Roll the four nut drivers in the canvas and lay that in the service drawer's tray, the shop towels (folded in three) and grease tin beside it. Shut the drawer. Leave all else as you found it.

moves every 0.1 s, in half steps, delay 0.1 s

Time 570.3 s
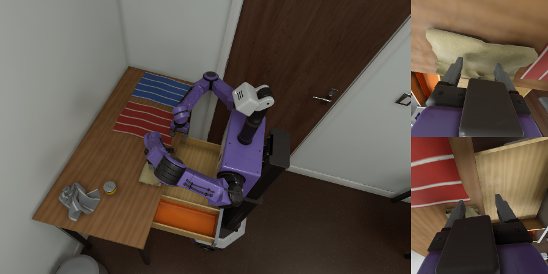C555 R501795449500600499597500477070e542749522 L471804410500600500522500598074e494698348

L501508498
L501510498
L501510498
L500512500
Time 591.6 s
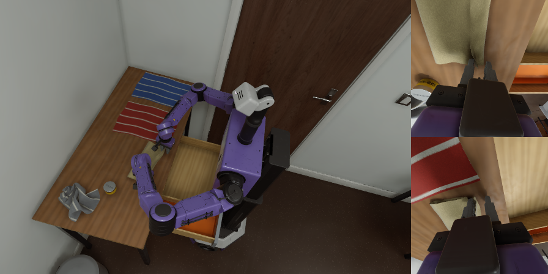C555 R483810433500600500592500460026e526757505 L461809383501600500592499460026e491722312

R492500504500500500494 L493498502500500500494
L493500502
R496498502500500500495 L496500502499500502495
hold
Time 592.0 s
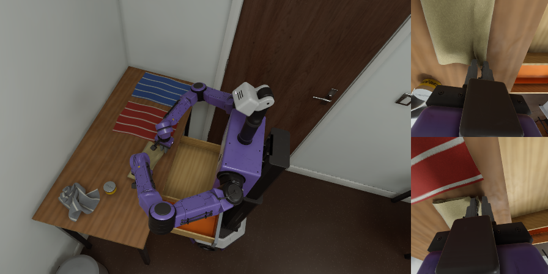C555 R482810434500600500592500460014e526756505 L459809384501600500592499460014e490722313

R500500500500500500497 L500500500500500500497
hold
R500500500500500500497 L500500500500500500497
R500500500
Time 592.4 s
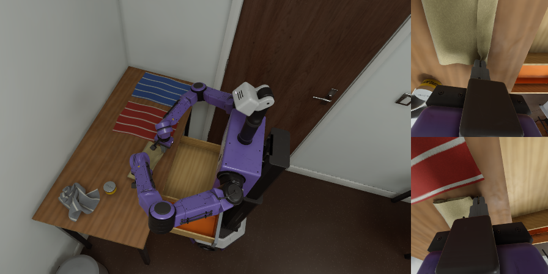C555 R482810434500600500592500460002e526756505 L459809384501600500592499460002e490722313

hold
R500500500500500500504 L500500500500500500504
hold
hold
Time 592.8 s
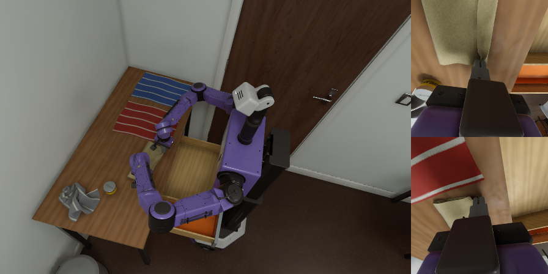C555 R482810434500600500592500460002e526756505 L459809384500600500592500460002e490722313

hold
hold
R502498501500500503500 L503498500500500503500
R502498501502500507500 L504496498502500504500
R503496500503500512500 L508494496503500510500
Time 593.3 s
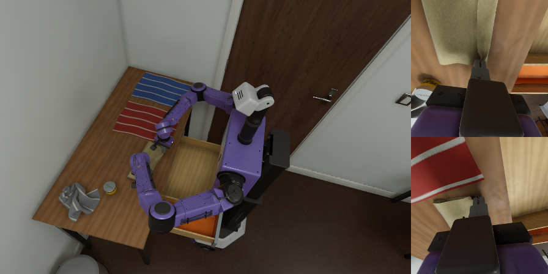C555 R482810434500600500592501460002e526756505 L459809384500600500592500460002e490722313

R503496500504500518500 L514492495503498512500
R503494500504498521500 L515490497502498517500
R503496500504498524500 L517492495504498518500
R503496500506498522500e508504509 L517494495505498519500
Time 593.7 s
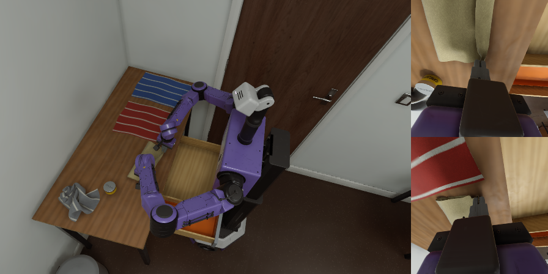C555 R482809434489599503591512461002e527756507 L461808383491600502592509461002e492720310

R503498500506498522500 L517498495505498519500
R504500498506498522500 L517498495506498522500e514504475
R504502498506498522500 L517500495504498524500
R503500500506498525500 L517502495506498525500
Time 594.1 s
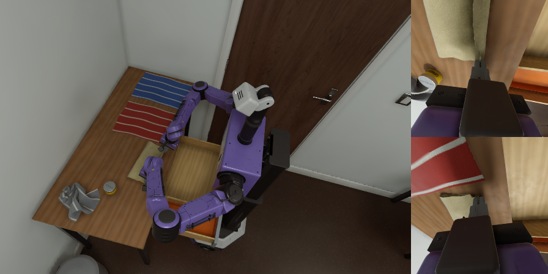C555 R483809434475597506589526463002e528757508 L464807382478598505590522462002e495719306

R503500500506498525500 L517502495506498525500
R503500500507500523500 L515502497506498525500
R504502498506500522500 L515502497507500526500
R504502498506498522500 L512504497507498526500
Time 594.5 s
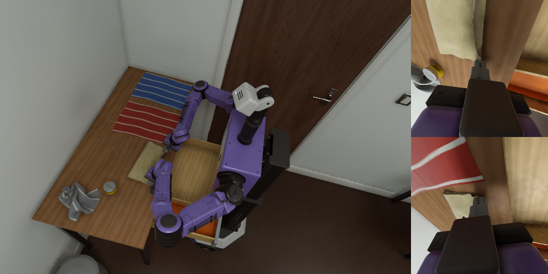C555 R483809434461591509585540465002e529756509 L467807382463593508586537464002e497720302

R504504498506498522500 L511506496506498525500
R504504501507498523500 L510508497506498525500
R503504500507498521500 L510510497506498522500
R503504500505498517500 L506508499506500518500e501524493
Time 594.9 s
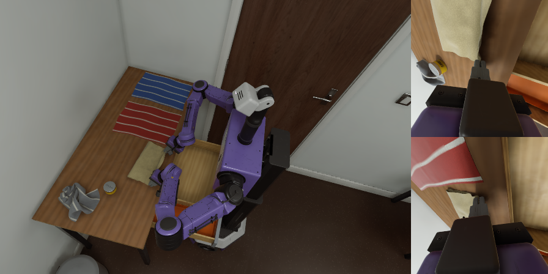C555 R484810434448584512578553467002e529756509 L469809381449585511579552467002e497723300

R501502498504500511500 L504504498505500514500
R503500500501500506500
hold
hold
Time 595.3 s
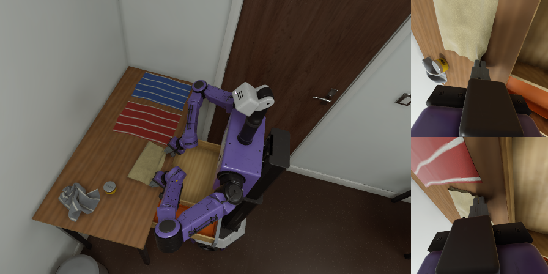C555 R484810433443581513575558469002e528755508 L470809381443581513575558469002e497726299

R499500502
hold
R500500500500500500510 L500500500500500500510
R500500500500500500505 L499500502500500500505
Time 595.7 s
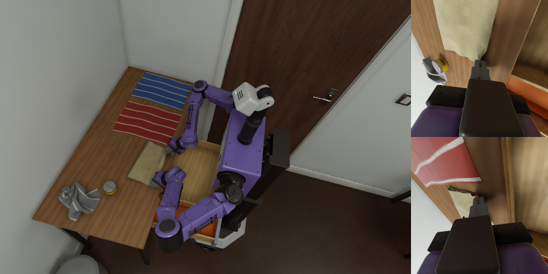C555 R484810433443581513575558469002e528755509 L470810381443581513575558469002e497726299

R499498502500500500506 L496498502500500500508
R496496502 L496496502
R493494502502500501512 L493494502500500500504
R493494502 L495494503
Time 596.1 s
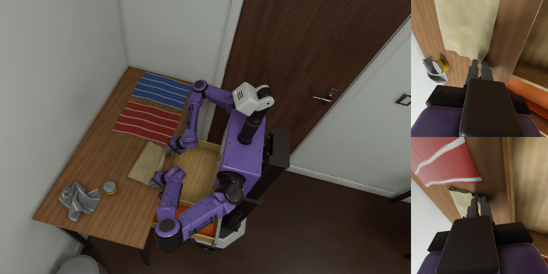C555 R484809434443581513575558469016e529755509 L469809381443581513575558469012e497726299

R493494502500500500500 L495494503
R496494502 L499494502
R500494500 L500494500
R506490499 L506494499500500497500
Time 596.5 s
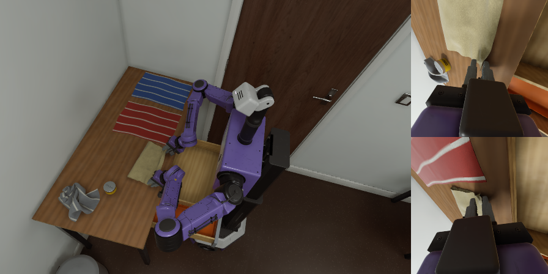C555 R483808434443581513575558469016e528755509 L468808381443581513575558469016e497725300

R510486497 L511494499499500494500
R517478495e497492500 L524492496497498488503
R522470494500500500503e496488499 L535490492496496479504
R524464496e496484499 L539488492495496473500
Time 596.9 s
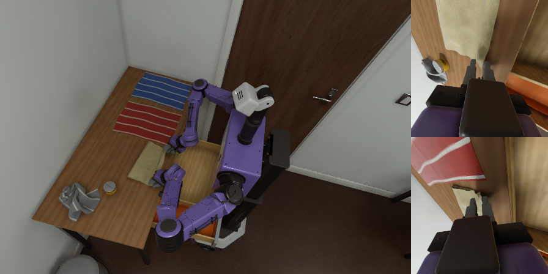C555 R485806433443581513575558469017e528753509 L471807381447584512578554468020e498724299

R521464496e496484499 L538486494497494472500
R514472498e497486500 L525486497498492476500
R506480502500500497504 L513488500499490479506
R504486508499500494500 L502486507501486483500
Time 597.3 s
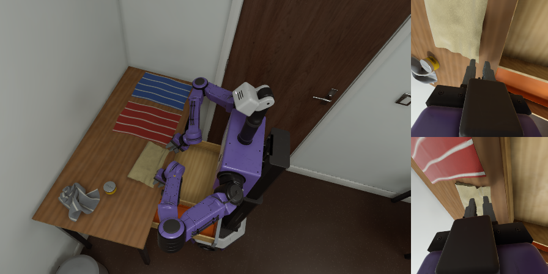C555 R488800433442581513575558469023e528751509 L477804380460591509587540471026e499720298

R503488512499500492505 L499484512502482484504
R503488515497500488500 L496484518504476485500
R502490520497500485505 L494484518505472487505
R503492522496500482500 L493484522507470488500e489488524
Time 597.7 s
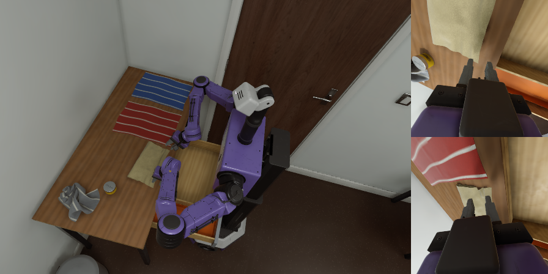C555 R489797435447584512578553468033e529749511 L477802382469595506593532483035e499717301

R503494525496500482506 L492484524507466488505e487490526
R505494527498498480500 L490484525507464488500
R505494527498498480505 L489486527507464488505
R505496527498500480500 L488486529509464489500
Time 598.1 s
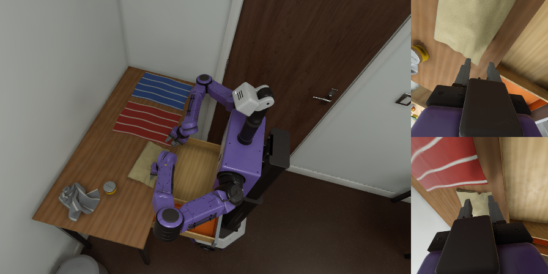C555 R489796440458590510584543468044e533749515 L475799386475597504597525505045e496715306

R502496524496500482500 L489488527507466491500
R502498517497500488500 L492492517505476494500
L497496508502488497500
hold
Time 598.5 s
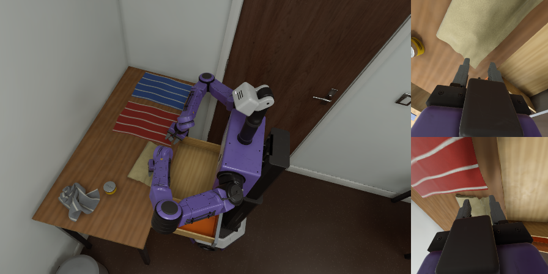C555 R490796443467594508588534467044e536748518 L473797390480598503595519524045e494712311

hold
R501498506499500494505 L497498508502488497504
R500496513496500489509 L494496518505476494508
R499496517495500486500 L489496524506468492500e490498523
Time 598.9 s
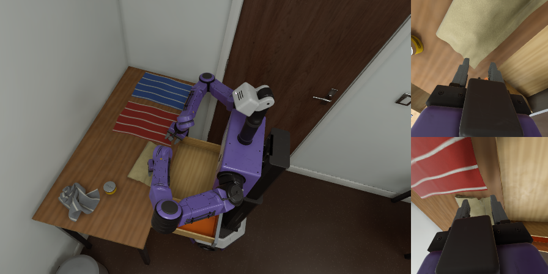C555 R490795444469595508589532467053e536748518 L473797391481598504594517528053e494712311

R499500517495498486505 L489498527506466492503e489500524
R499500514497498488500 L487500526506466492500
R499500512499498489505 L487502526503464492504
R497500513499500489500 L486502527503460492500
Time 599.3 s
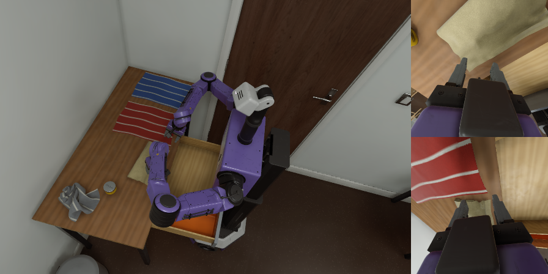C555 R490795447477597505591524467063e538748520 L471797396485599504587511548060e492711316

R499500514497500490505 L487504530502458491504
R496500515497500490500 L485502532502458491500e489498540
R497500513497498490504 L484504530502458491504
R496500512499498489500 L484504530502458491500
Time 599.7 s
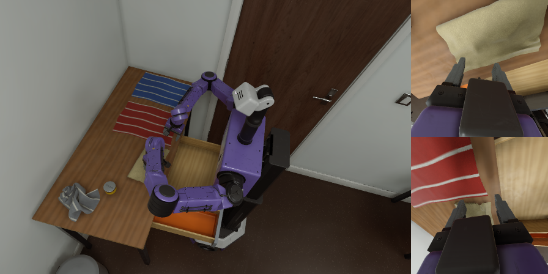C555 R489795449483598504593517467072e539748521 L468797401490599501572506569068e490709324

R494500511497500490504 L483504528502460491503
R494500511497500490500 L485504529502462491500
R494500511499500492503 L486506527501464493500
R494498511499500492500 L487506526502468494500e492508529
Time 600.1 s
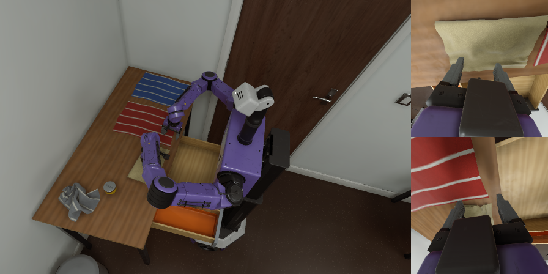C555 R488795451489599502594511468079e539748521 L465798406496600500552502585071e489709331

R495500509499500492500 L487508523502472494503
R495500509498500493500 L488508519501478496500
R495500509498498493500 L489508517500484497500
R494498508499500494500 L492508514501490498500
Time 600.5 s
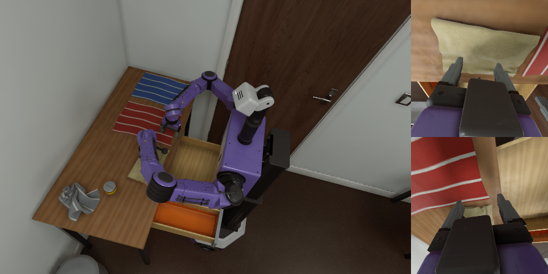C555 R487795453494600501594506468079e539747521 L463799410499600500537500593074e488711337

R494498508499500494500 L493510512
R496500505499500494500 L494514508
R495500503499500494500 L493518505500500500500
R496500502 L496518505
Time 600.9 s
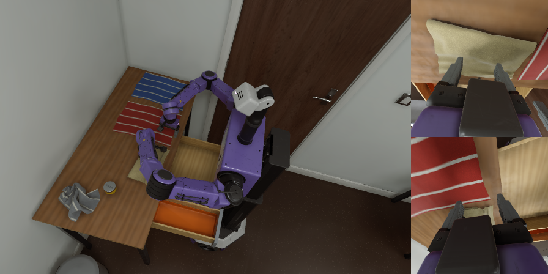C555 R486795455498600500595502468079e539746521 L462802413500600501534499594074e487712340

R498500503500500497500 L498516503
L498512503
R499500502 L499508502
hold
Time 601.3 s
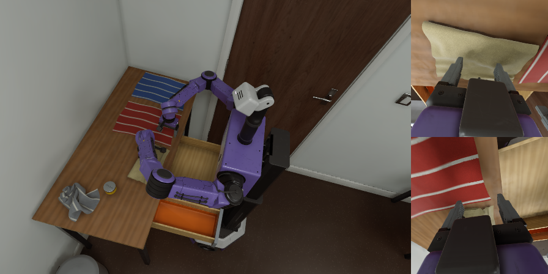C555 R486795455500600500595500468079e538746520 L461804413500600500534500594074e486714341

hold
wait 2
L500502500
L500506500
L500510500
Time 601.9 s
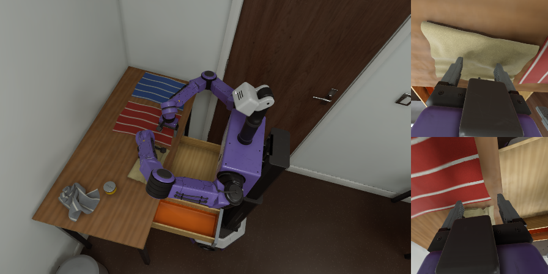C555 R486795455500600500595500468079e538746520 L461805413500600500534500594074e486714341

L500512500
L500512500
L500512500
Le497510500
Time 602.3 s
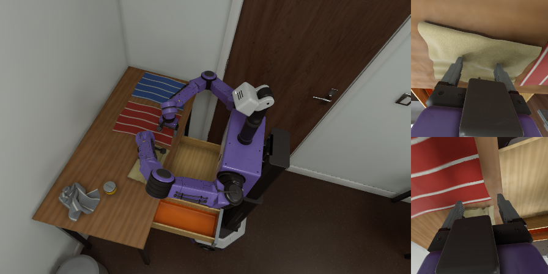C555 R486795455500600500595500468079e538746520 L461807413500600500534500594074e486715342

hold
hold
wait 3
L500500500498500499500
L498502499
